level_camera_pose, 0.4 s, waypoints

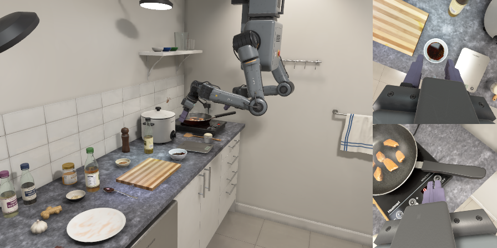R 323 514 2262, -33 75 57, 87 0 50, 3. L -17 442 1652, -41 91 8, 20 0 98, 46. Base. Camera 708, 0 28 96, 100 -1 0
R581628815467575557587500550003 L496610663459591508520500598046 B500500500

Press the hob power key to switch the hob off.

R578644821464568564587500550006
